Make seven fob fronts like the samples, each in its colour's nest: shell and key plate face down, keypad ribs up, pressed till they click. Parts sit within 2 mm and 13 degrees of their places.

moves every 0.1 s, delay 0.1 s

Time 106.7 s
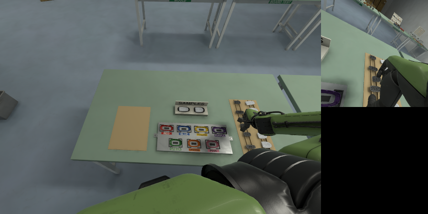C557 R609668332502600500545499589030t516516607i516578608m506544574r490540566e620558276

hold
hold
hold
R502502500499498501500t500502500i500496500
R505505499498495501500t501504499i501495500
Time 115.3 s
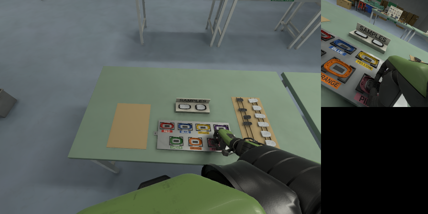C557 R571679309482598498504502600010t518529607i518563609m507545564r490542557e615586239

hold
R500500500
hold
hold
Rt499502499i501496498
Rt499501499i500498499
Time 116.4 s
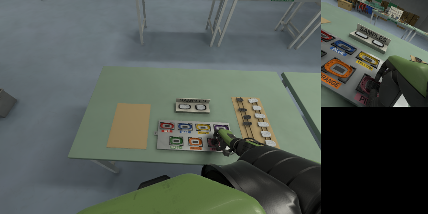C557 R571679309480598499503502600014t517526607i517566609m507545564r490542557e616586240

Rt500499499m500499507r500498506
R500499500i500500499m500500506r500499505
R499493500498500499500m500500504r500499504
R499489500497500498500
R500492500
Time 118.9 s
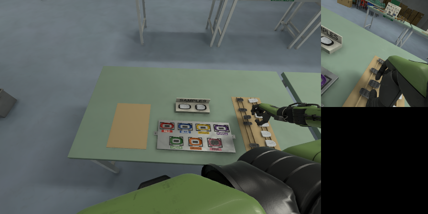C557 R624665337482598494499506600016t517525606i517568608m506543574r490540565e620561272

hold
hold
hold
R500502500
R500509500e500509500
R500517500e500517500
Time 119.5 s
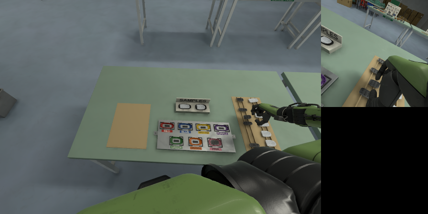C557 R624665337482598494499506600016t517525606i517568608m506543574r490540565e620561272

R500522500e500522499
R500523500e500523500
R500518500e500519500
R500509500e500510500
hold
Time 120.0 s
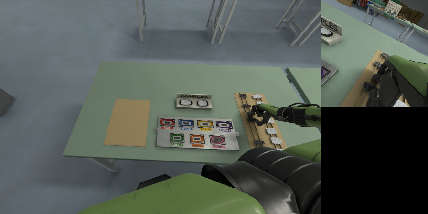C557 R624665337482598494499506600016t517525606i517568608m506543574r490540565e620561272

hold
R499500500
hold
hold
R500501500501500500500
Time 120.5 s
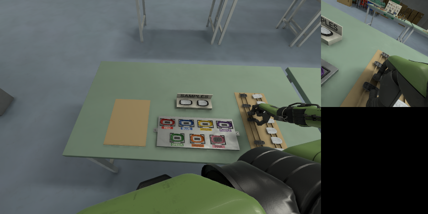C557 R624666337482598494499506600016t517525606i517568608m506543574r490540565e620561272

R499503500503500500500
R499505500503500497500
R499507500502501493500
R498508499501502490500
R498507499501502490500
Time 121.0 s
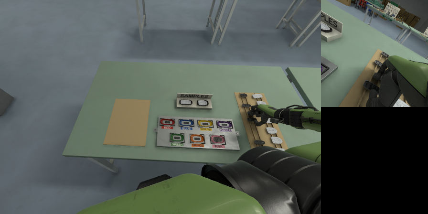C557 R624668337488599498500503600016t517525606i517568608m506543574r490540565e620563270

R499505499502501491500
R499504499502501494500
R499502500501500497500
hold
hold
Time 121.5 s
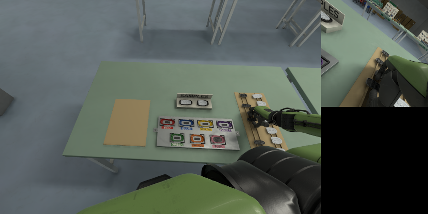C557 R624670337500600500502500600016t517525606i517568608m506543574r490540565e621565268

R500500500
Rt500501500i500498500
Rt500509500i501490500
Rt500503500i500498500
Rt500499500i500499500
Rt500498500i500499500
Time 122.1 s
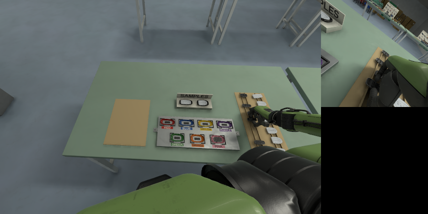C557 R624670337500600500502500600008t517530606i518563608m507543574r490540565e621565268

Rt500500499i501495499m500500499
Rt500499500i500499500
Rt500505500i500495500m499500500
Rm500500501
hold
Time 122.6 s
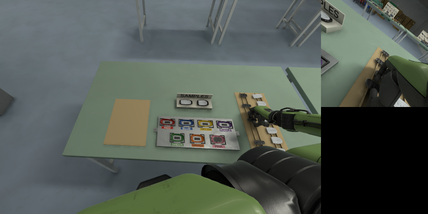C557 R624670337500600500502500600009t517528606i518562608m506543573r490540565e621565268

Rt500500499i500498499
Rt501503498i501496497m500500498r500501498
Rm500500497r500500497
R500498500499499501500t501504498i501495497m500500497
R501495500497498504500i501494498m500500497r500500497
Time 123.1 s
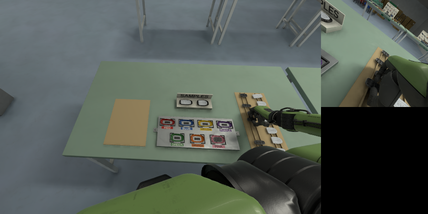C557 R624670337500600500502500600007t518531606i518561608m507543572r490540563e621565268

R501493500495497505500m500500497r500500497
R500492501494497505500t499503498m500500497
R496490506496497503500m500500497r500501497
R491489513499498501500
R482491516501499500500i501494497m500500497
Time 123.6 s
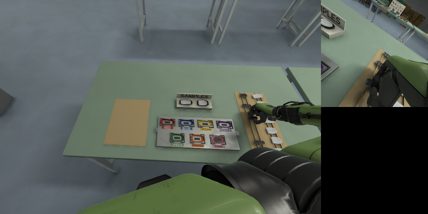C557 R623666339493599492497508600006t518531607i518561609m507543568r490541559e620559275

R472495514502500499500m500501498r500501499
R464499509503501499500
R460500503503502499500
R460500497503502498500
R461499491502502498500
